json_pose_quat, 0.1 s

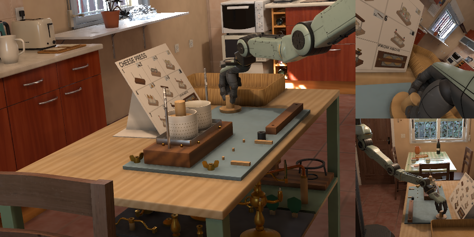R 701 -585 66, 9 -11 -99, 63 -76 14, 24, tips 19 33 148, 31 76 150, 8 77 150, -13 49 72. Base. Camera 87 1520 574, 36 -90 -25, -93 -35 -8
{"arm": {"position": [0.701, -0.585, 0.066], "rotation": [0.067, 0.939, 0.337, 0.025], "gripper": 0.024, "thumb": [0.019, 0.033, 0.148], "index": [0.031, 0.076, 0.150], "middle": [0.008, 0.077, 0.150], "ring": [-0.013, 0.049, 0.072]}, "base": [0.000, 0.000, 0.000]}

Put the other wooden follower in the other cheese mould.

{"arm": {"position": [0.701, -0.584, 0.079], "gripper": 0.010, "thumb": [0.020, 0.044, 0.146], "index": [0.030, 0.069, 0.148], "middle": [0.008, 0.073, 0.148], "ring": [-0.013, 0.050, 0.070]}}
